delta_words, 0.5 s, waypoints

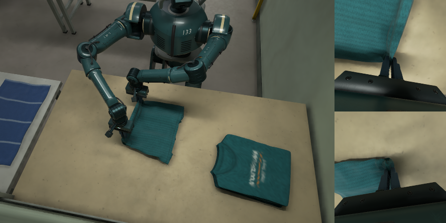R -215 1066 439, -1 99 -13, -96 3 28, 6. L -150 1067 647, 1 100 -5, -96 3 28, 7. Base. Camera 1934, 0 88 48, 100 -1 0

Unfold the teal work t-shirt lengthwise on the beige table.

R right 46 up 45 near 13 tipaway 0 close 6 L right 45 up 45 near 13 tipright 1 close 7 B500500500
